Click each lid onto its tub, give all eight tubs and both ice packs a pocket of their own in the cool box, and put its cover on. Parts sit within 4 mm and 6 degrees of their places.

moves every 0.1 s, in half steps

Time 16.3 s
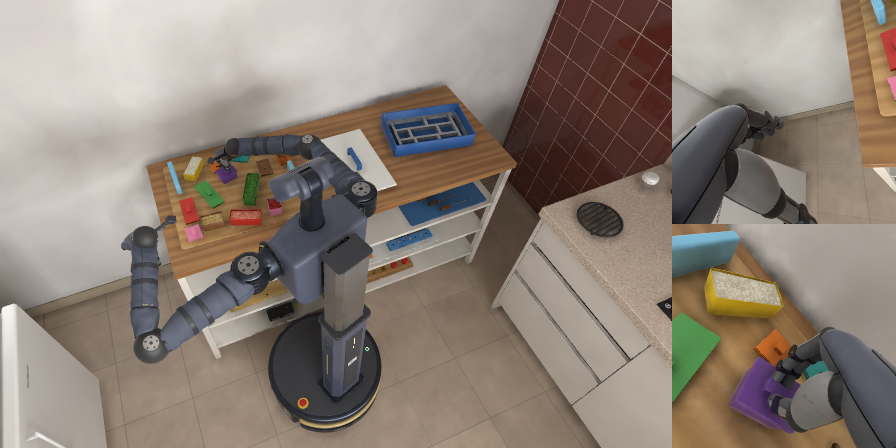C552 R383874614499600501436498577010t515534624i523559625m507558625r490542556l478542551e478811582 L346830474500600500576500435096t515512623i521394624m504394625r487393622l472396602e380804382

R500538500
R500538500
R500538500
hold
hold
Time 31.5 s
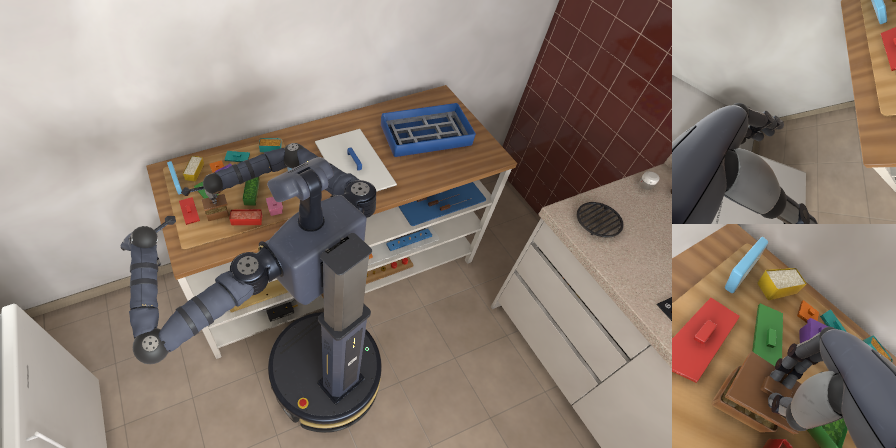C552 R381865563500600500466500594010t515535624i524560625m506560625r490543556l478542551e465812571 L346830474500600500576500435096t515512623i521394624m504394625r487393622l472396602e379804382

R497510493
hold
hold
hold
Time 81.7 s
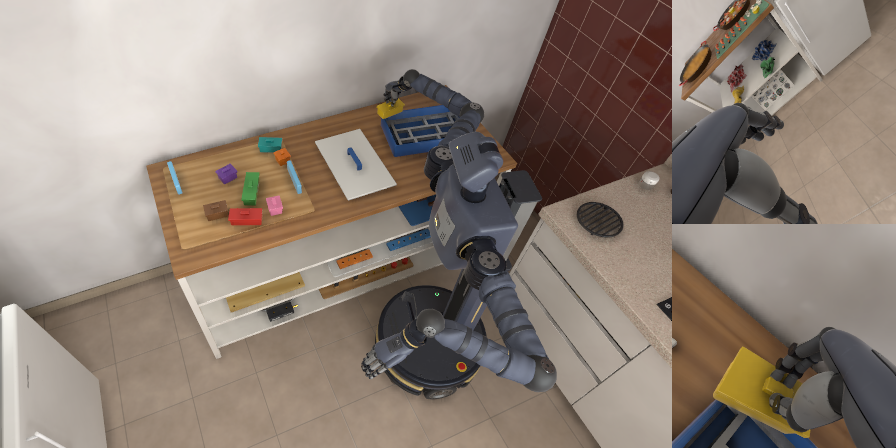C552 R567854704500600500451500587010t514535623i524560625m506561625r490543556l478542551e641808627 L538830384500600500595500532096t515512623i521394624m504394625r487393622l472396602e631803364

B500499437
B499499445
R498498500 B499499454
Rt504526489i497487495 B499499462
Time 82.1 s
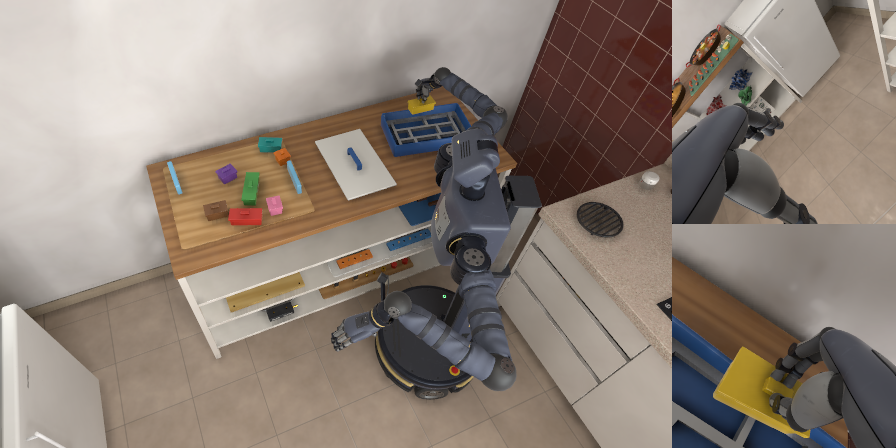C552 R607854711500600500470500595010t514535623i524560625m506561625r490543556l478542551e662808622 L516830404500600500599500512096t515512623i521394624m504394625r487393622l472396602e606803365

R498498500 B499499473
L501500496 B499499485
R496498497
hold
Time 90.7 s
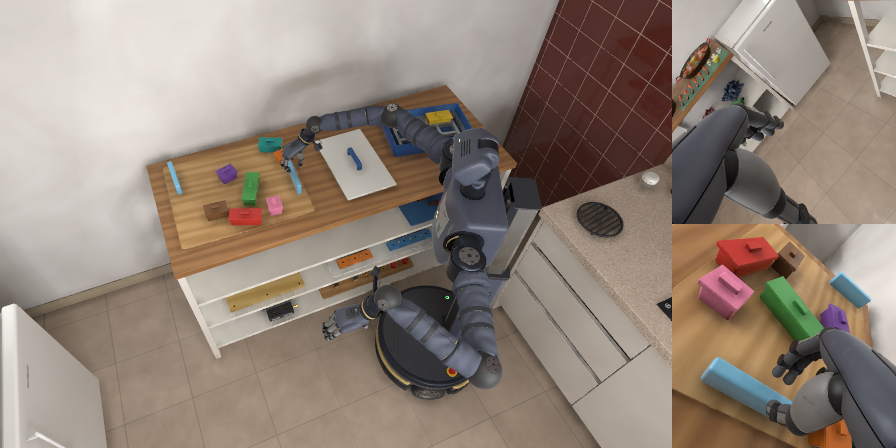C552 R458867609500600500406500466024t514527624i524566625m506566625r490540566l479539559e558808624 L511830409500600500600500507096t515512623i521394624m504394625r487393622l472396602e600804366

hold
hold
hold
R500512502t501495500i500505500m500505500
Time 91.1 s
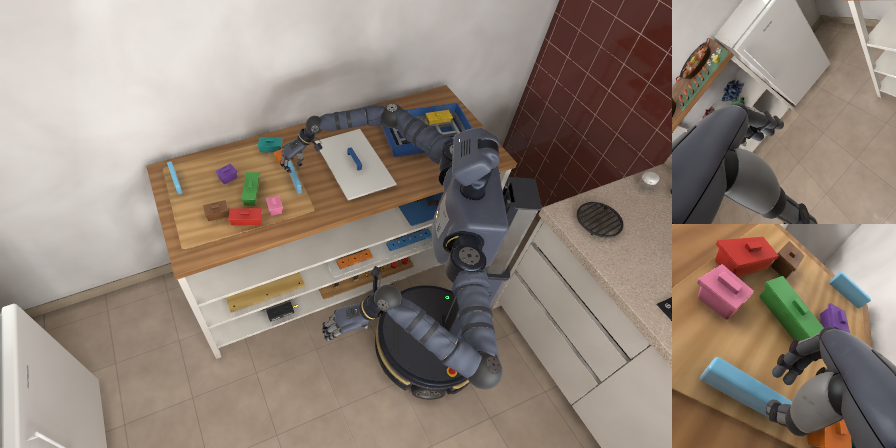C552 R458867610500600500406500466024t514527624i524566625m506566625r490540566l479539559e558808624 L511830409500600500600500507096t515512623i521394624m504394625r487393622l472396602e600804366

R500524502
R500530502
R498528502
R500522500
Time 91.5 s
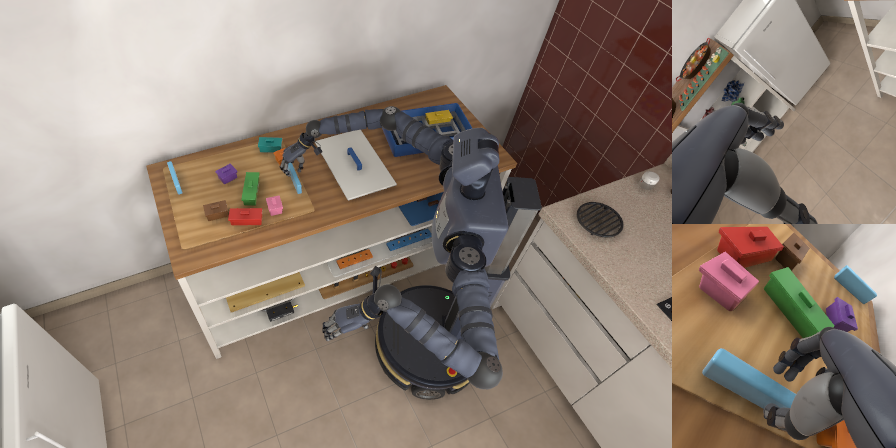C552 R458874610500600500406500466033t515522624i524571625m506571625r490540566l479539559e557811624 L511830409500600500600500507096t515512623i521394624m504394625r487393622l472396602e600804366

R500514500
hold
hold
hold
Rt500509500i500492500m500491500
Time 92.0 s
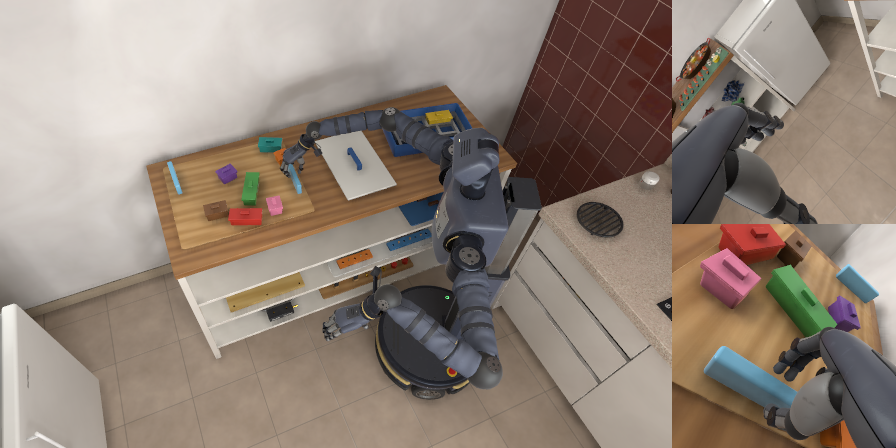C552 R458875610500600500406500466034t515522624i524571625m506571625r490540566l479539559e557812623 L511830409500600500600500507096t515512623i521394624m504394625r487393622l472396602e600804366

Rt500513500i500488500m500488500
Rt500512500i500488500m500488500
Rt500503499i499499499m500498499
Rt501514495i498496497m499495496r500500498l500501498
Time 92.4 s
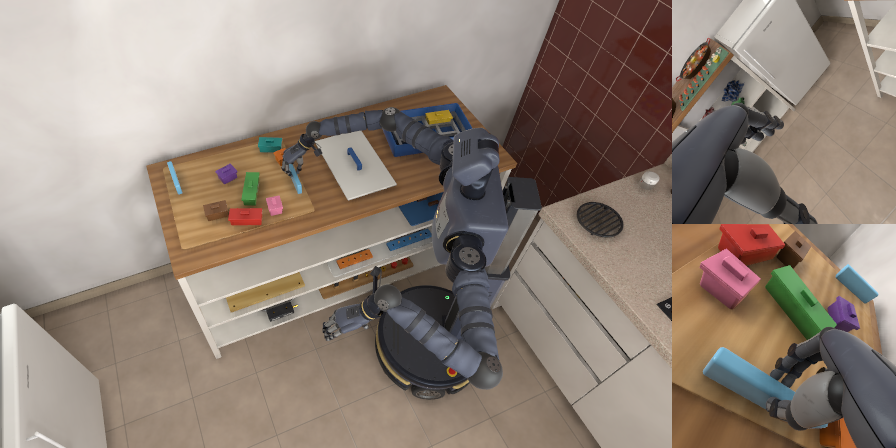C552 R458875610500600500406500466016t515530625i525562626m507562627r490540566l479539559e557811623 L511830409500600500600500507096t515512623i521394624m504394625r487393622l472396602e600804366

Rt503525490i498491496m499490494r500500497l500500497
Rt503527489i498488496m499487494r500500497
Rt503527489i498486496m499486494r500500497l501500498
R500490498i498485495r500500497l501501498
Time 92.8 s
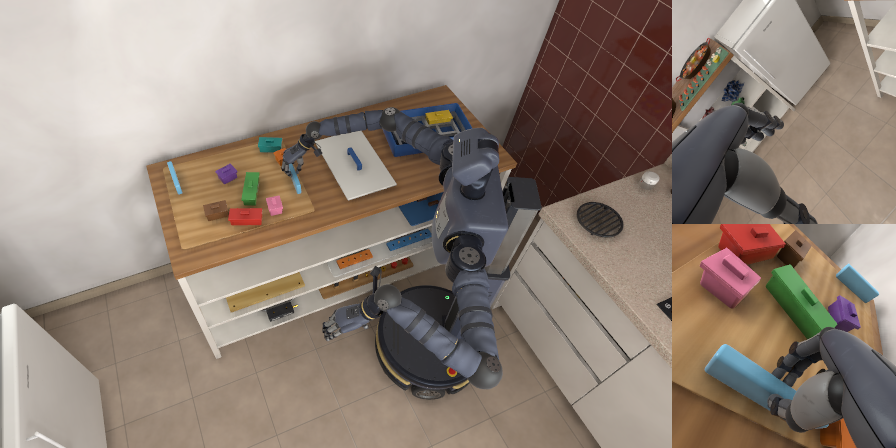C552 R458875610500600500406500466014t515533624i523563625m506562625r490540563l479539556e557812623 L511830409500600500600500507096t515512623i521394624m504394625r487393622l472396602e600804366

R500474498r500500497l501501498
R502442500i498486495r500500497l500500498
R504408501e507456507 Le500500502
R517404507r500501497l500500498e519454517
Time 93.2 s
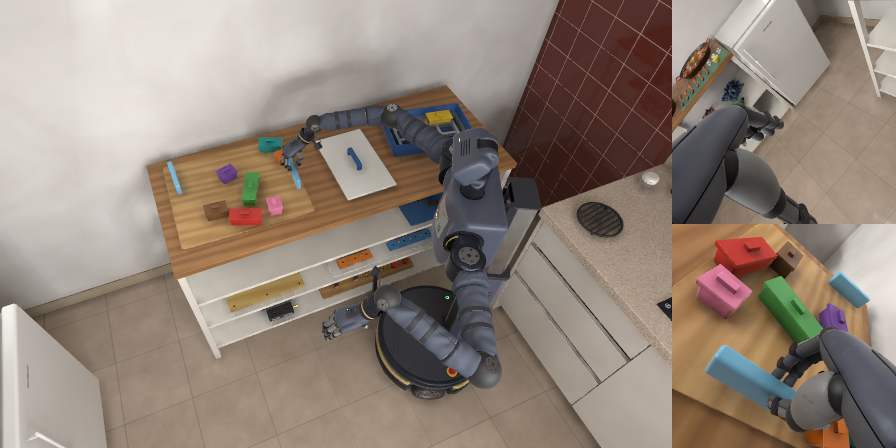C552 R458863610500600500406500466014t515533624i523562625m505562625r491540559l479540554e559806625 L511830409500600500600500507096t515512623i521394624m504394625r487393622l472396602e600804366

R540432517e540468529 Le500500500
R568466532500500498500e564484543
R598490547t502527489r499501499l500501499e594492555
R615496554500502498500
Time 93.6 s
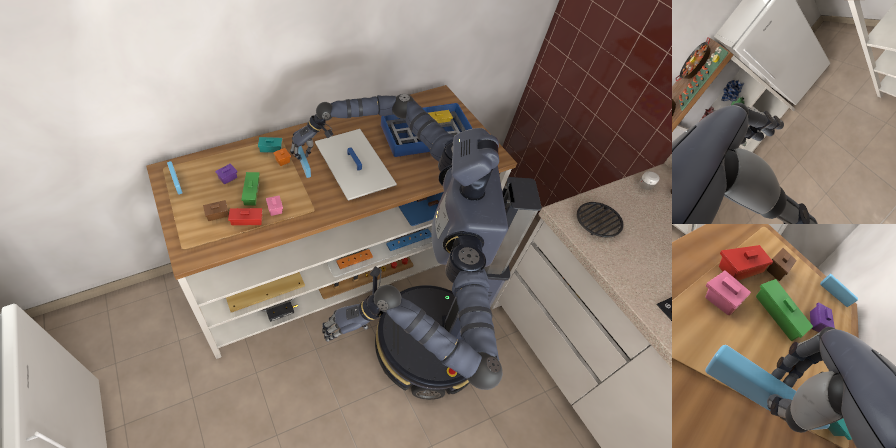C552 R471854616500600501406501466014t515533624i523562625m505562625r490541557l479540552e572801634 L511831409500600500600500507096t515512623i521394624m504394625r487393622l472396602e600804366

R624500556
R624498556499502496500r500501499l500501499
R624498556499502496500
R624498556501502496500
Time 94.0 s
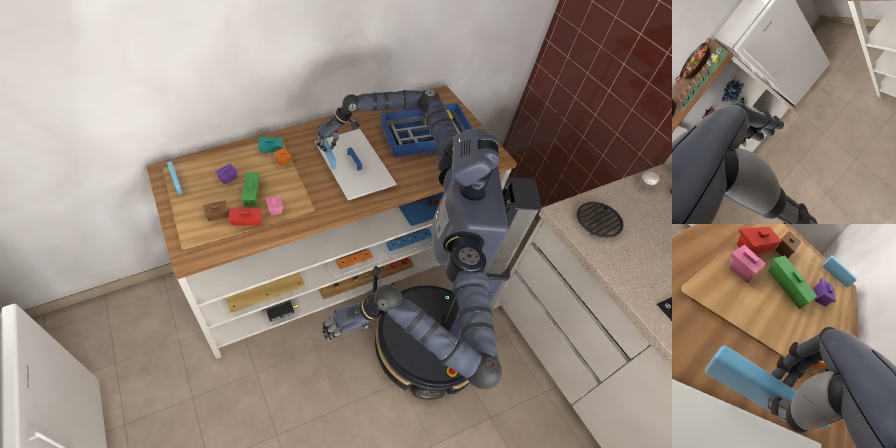C552 R498854629502600500405502468014t515533624i523562625m505562625r490542556l478542551e599804643 L511830409500600500600500507096t515512623i521394624m504394625r487393622l472396602e600804366

R626500558501502496500
R626500558501502496500
R624500558
R624498558500502498500
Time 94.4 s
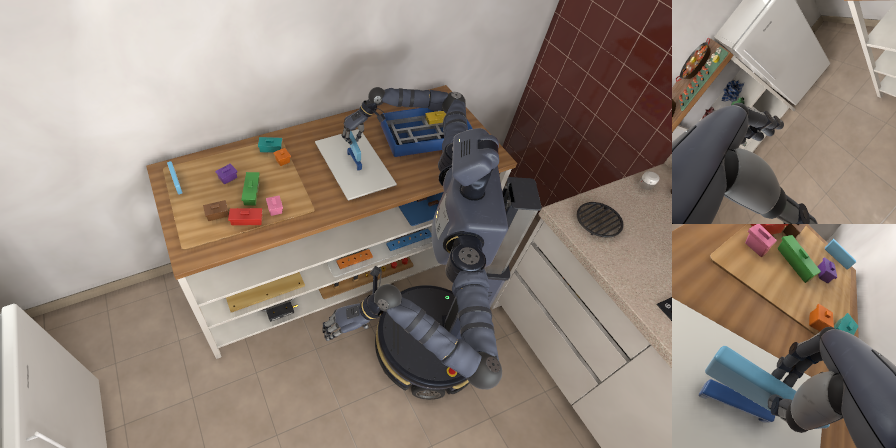C552 R525854641504600501405504470014t515533624i523562625m505562625r490542556l478542551e624807642 L511830409500600500600500507096t515512623i521394624m504394625r487393622l472396602e600804366

R624500558501504496500e602520473
R624500558e595524467
R624500556499502496500e585522464
R624498558
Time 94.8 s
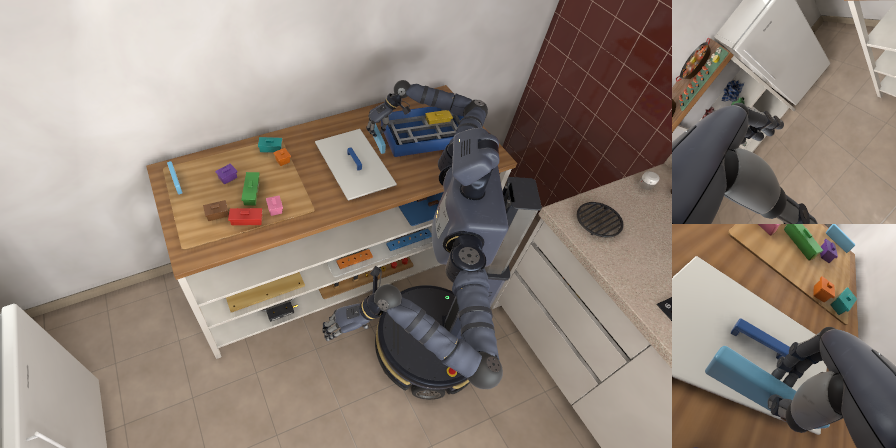C552 R553854654505600501404505472014t515533624i523562625m505562625r490542556l478542551e646812635 L511830409500600500600500507096t515512623i521394624m504394625r487393622l472396602e600803366

R622498557501502496500
R624498558
R624498556501502496500
R622500557e544510465
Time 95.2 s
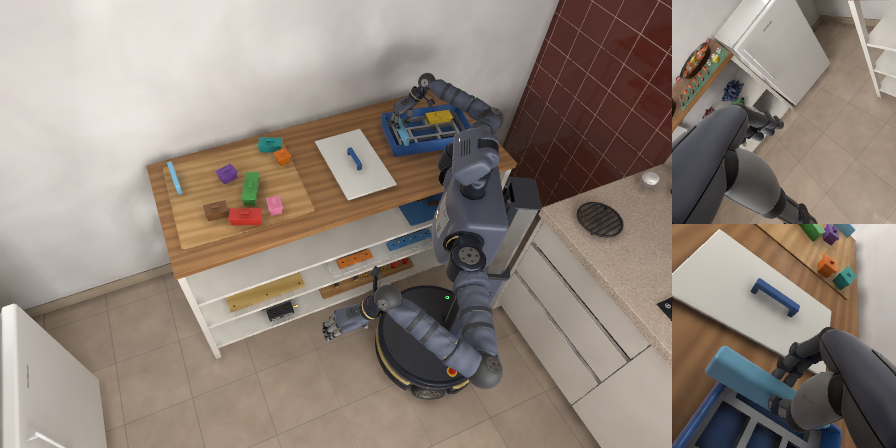C552 R580854666507600502404507473014t515533624i523562625m505562625r490542556l478542551e660814627 L511830409500600500600500507096t515512623i521394624m504394625r487393622l472396602e600803366

R622500557501502496500e536510470
R622498557
R624498558501502496500
R622498557501504496500
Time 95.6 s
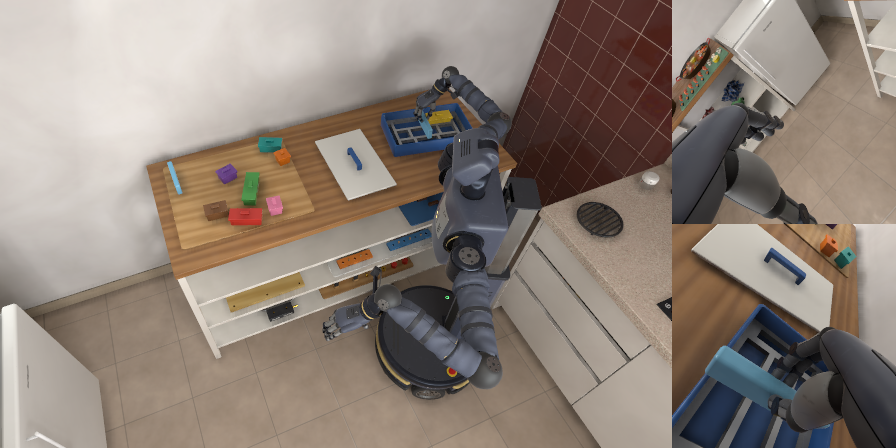C552 R607854679508600502404509475014t515533624i523562625m505562625r490542556l478542551e666815622 L511830409500600500600500507096t515512623i521394624m504394625r487393622l472396602e600804366

R622500555
R622500557503502496500t501526489r500501500
R622498557
R613500554501502496500
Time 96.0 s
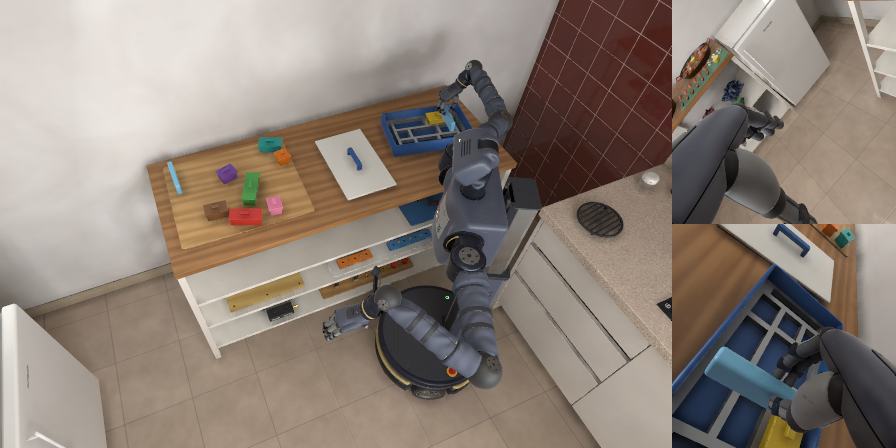C552 R634854691510600502403510477014t514533624i523562625m505562625r490543556l478542551e665812623 L511830409500600500600500507096t515512623i521394624m504394625r487393622l472396602e600804366

R598504547501502496500
R569512534
R537520520501500496500
R515518509
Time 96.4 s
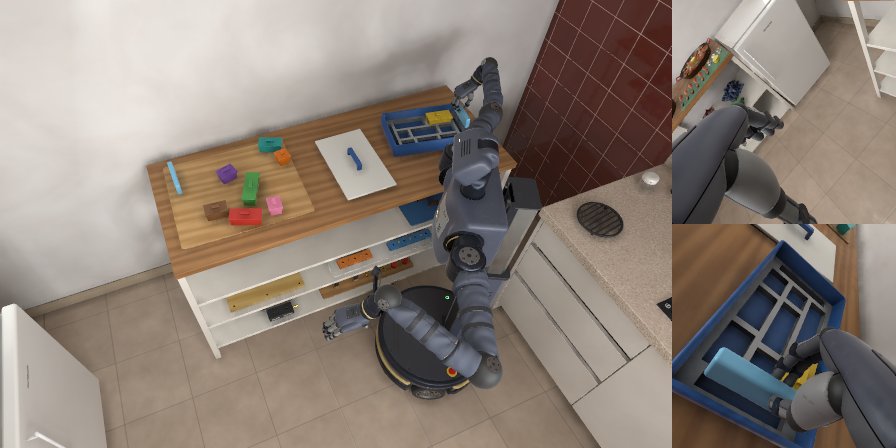C552 R650857698511599502403511478014t514533624i523562625m505562625r490543556l478542551e656809630 L511830409500600500600500507096t515512623i521394624m504394625r487393622l472396602e600804366

hold
hold
R500498500
hold
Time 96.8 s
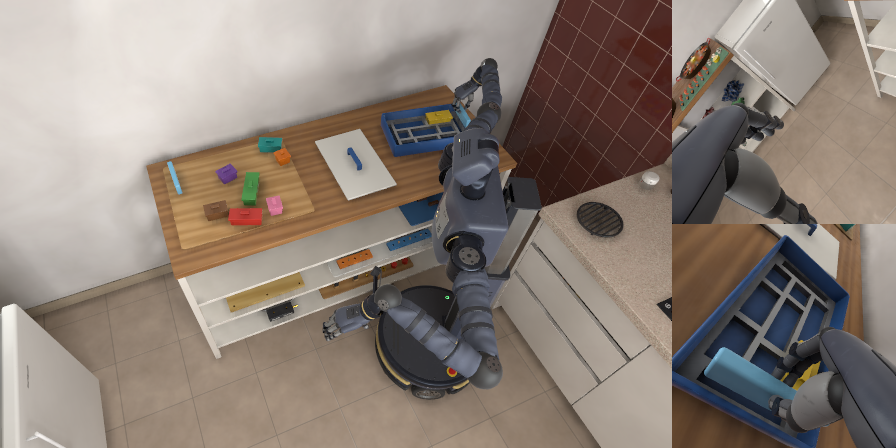C552 R651858698512599502403512478014t514533624i523562625m505562625r490543556l478542551e655809630 L511830409500600500600500507096t515512623i521394624m504394625r487393622l472396602e600804366

hold
R500520502498502500500
R500542500496504501500
R500550500
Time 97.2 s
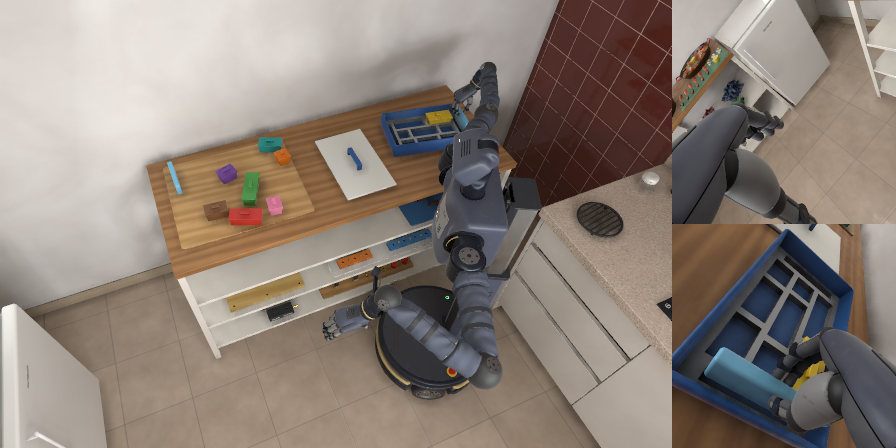C552 R651864698511599500403511479014t514533624i523562625m505562625r490543556l478542551e653811631 L511830409500600500600500507096t515512623i521394624m504394625r487393622l472396602e600804366

R500546500
R500534500
R500524500
R500518500
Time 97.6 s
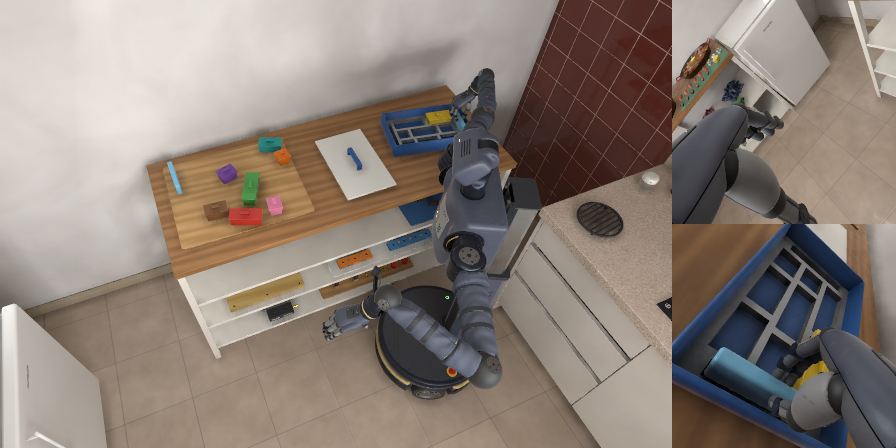C552 R651872699511599500403511479014t514533624i523562625m505562625r490543556l478542551e651815632 L511830409500600500600500507096t515512623i521394624m504394625r487393622l472396602e600804366

R500518500
R500518500
R498514500
R500506500
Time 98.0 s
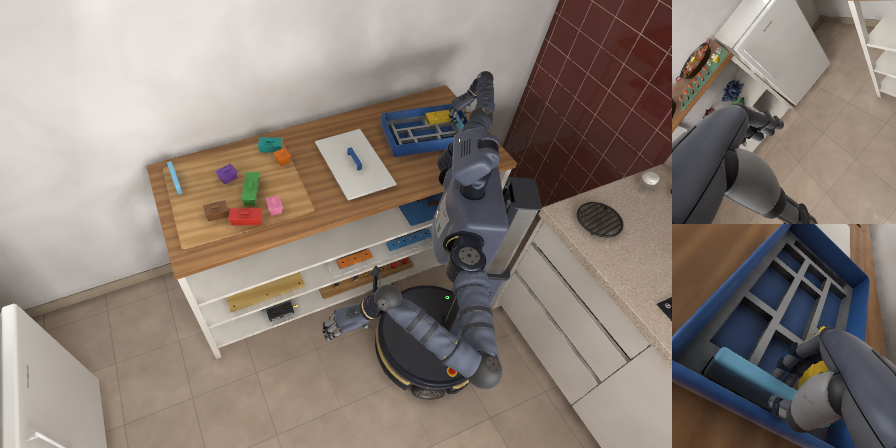C552 R650875699511599500403511479014t514533624i523562625m505562625r490543556l478542551e650817633 L511830409500600500600500507096t515512623i521394624m504394625r487393622l472396602e600804366

hold
R500504500
hold
hold
Rt502521493i499490497m500490496
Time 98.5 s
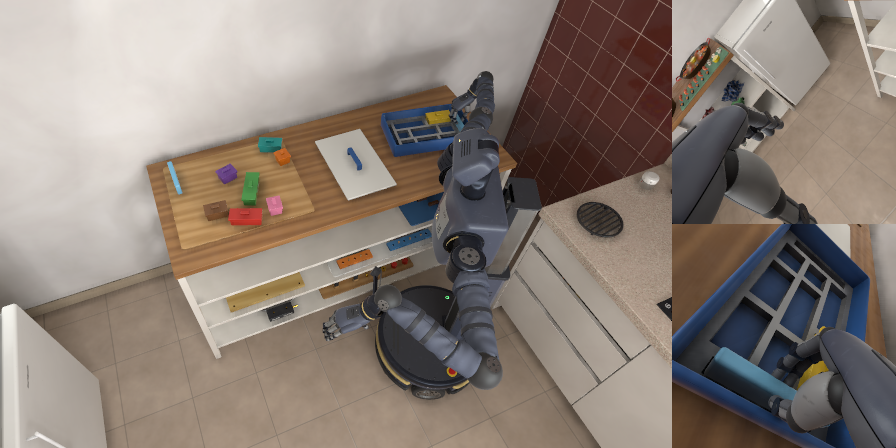C552 R650875699511599500403511479014t514533624i523562625m505562625r490543556l478542551e650817633 L511830409500600500600500507096t515512623i521394624m504394625r487393622l472396602e600804366

R500502500t501507498i500497499m500496499
R502498500t500499500i500501500m500501500
R504492501t500498500i500502500m500502500
R504484501t500497500i500503500m500503500
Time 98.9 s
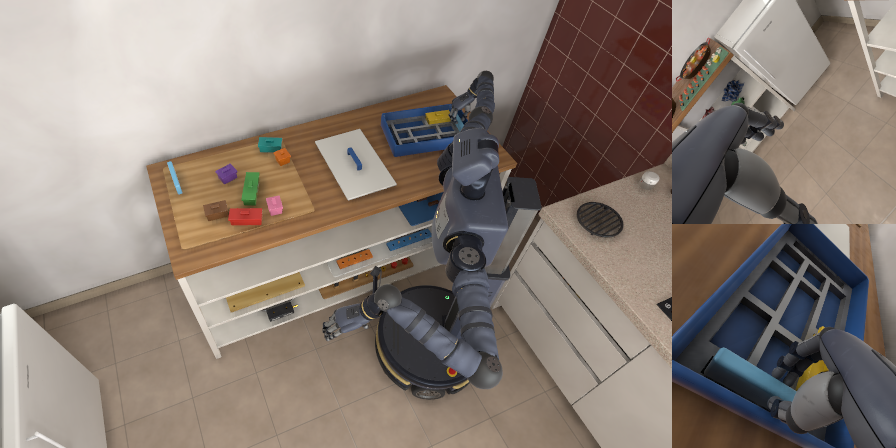C552 R651874699511599500403511479018t514531624i524564625m505564626r490543556l478542551e650817633 L511830409500600500600500507096t515512623i521394624m504394625r487393622l472396602e600804366

R504478499t500496500i500504500m500503500
R500470498t500494500m500504500r500498504l500499504
R494466499500502502500t501495500r500499503l500499503
R471468501r500498507l501498505
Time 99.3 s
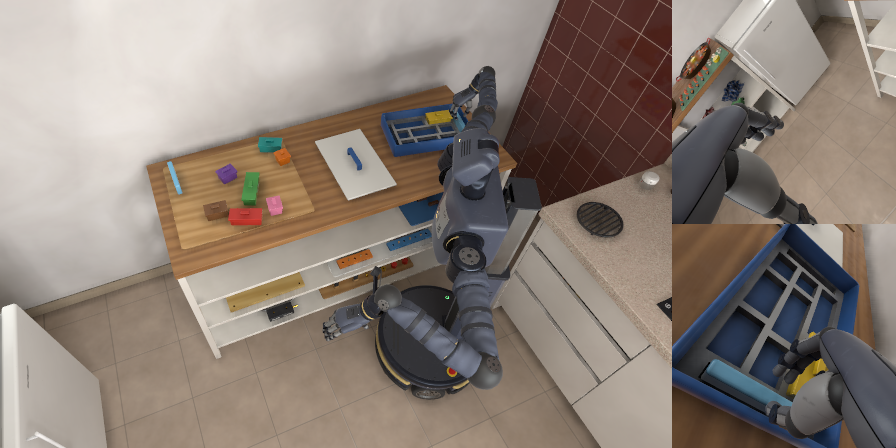C552 R650867699510599500403510480028t515525624i524568625m505568626r490542559l478541554e652814632 L511830409500600500600500507096t515512623i521394624m504394625r487393622l472396602e600804366

R445472503500504502500t501500500m501500500l500500503e525492482
R412480505502506502500r500500504l500500503e520504487
R388490505502508502500r500500502l500500502e507516495
R373496505501508504500r500500502e496514501
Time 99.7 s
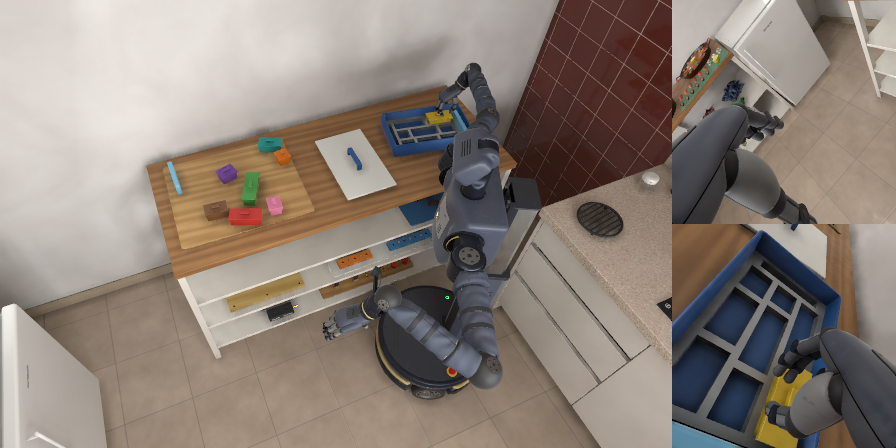C552 R629864700509600500402509484027t515526624i524568625m506568625r490541565l478540558e655815630 L511830409500600500600500507096t515512623i521394624m504394625r487393622l472396602e600803366

R371498505499508504500l500500501
R371496505499508504500l500500501
R371496507501508504500
R369496506501508504500
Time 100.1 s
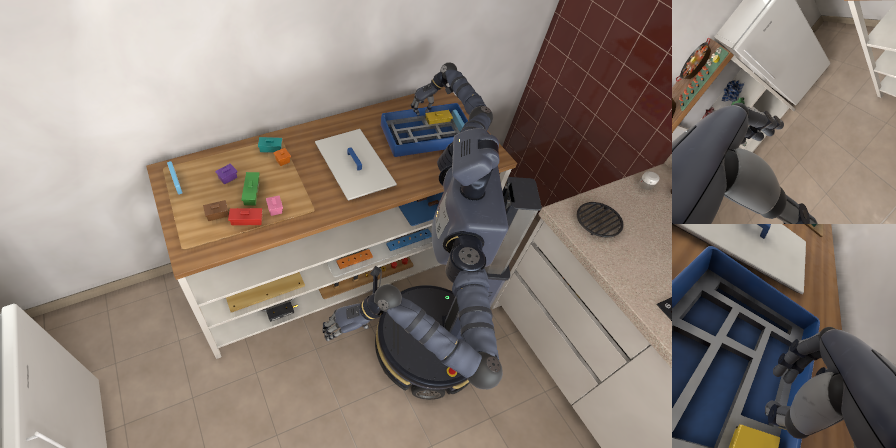C552 R601863701507600500401507490027t515526624i524568625m506568625r490541566l478540559e650816633 L511830409500600500600500507096t515512623i521394624m504394625r487393622l472396602e600804366

R369496504501508506500
R371496505501508506500l501499501
R373494505501510504500
R371494505501510504500
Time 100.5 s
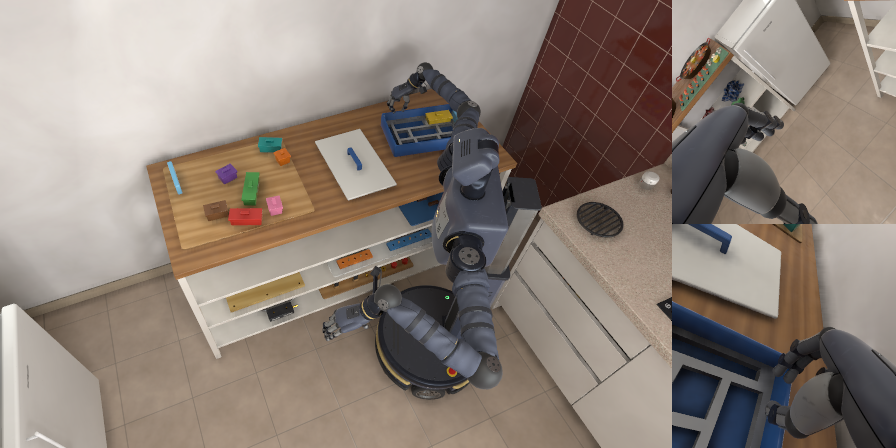C552 R573862702504600500400504497027t515526624i524568625m506568625r490540566l479539560e638814639 L511830409500600500600500507096t515512623i521394624m504394625r487393622l472396602e600804366

R371496505501508504500
R373496507501508504500
R375496507501508504500
R390498504501508504500
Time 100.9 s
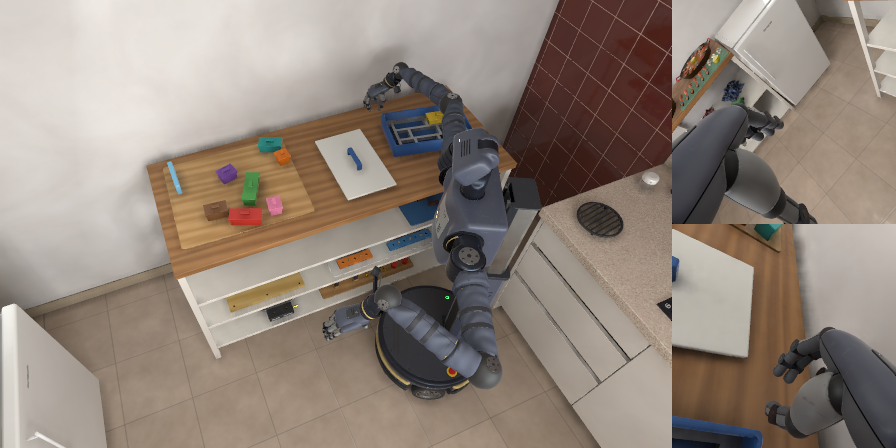C552 R545861703501600500400501503027t515526624i524568625m506568625r490540566l479539560e619808643 L511830409500600500600500507096t515512623i521394624m504394625r487393622l472396602e600804366

R410498503
R445498503500504502500
R471498501
R492500501
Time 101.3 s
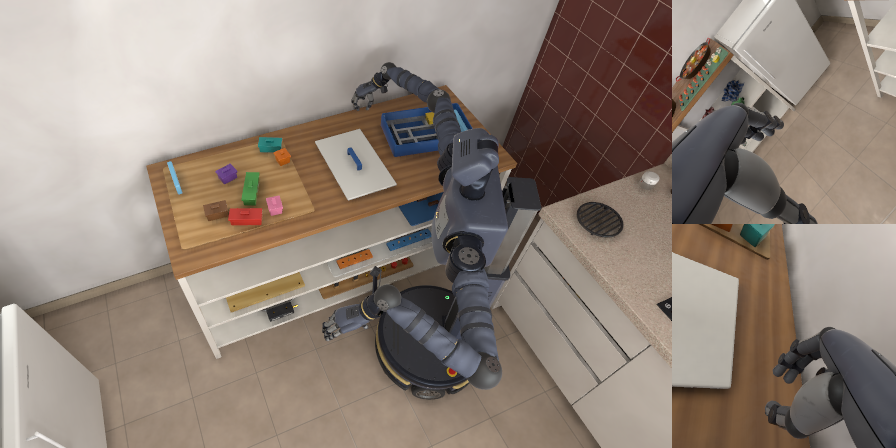C552 R534861703500600499400500505027t515526624i524568625m506568625r490540566l479539560e606805643 L511830409500600500600500507096t515512623i521394624m504394625r487393622l472396602e600804366

hold
hold
hold
B500500501
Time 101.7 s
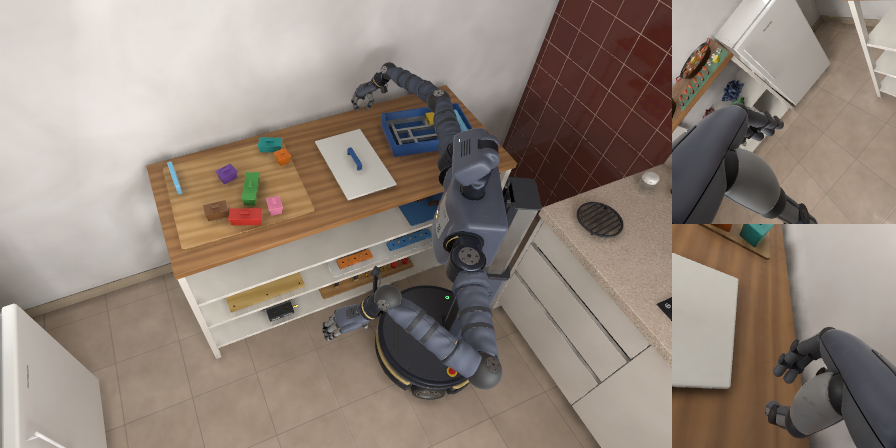C552 R534861703500600500400500505027t515526624i524568625m506568625r490540566l479539560e606805643 L511830409500600500600500507096t515512623i521394624m504394625r487393622l472396602e600804366

B500500511
B500500529
R496498497 L501500496 B500500546
R495498495 L501502494 B500500551
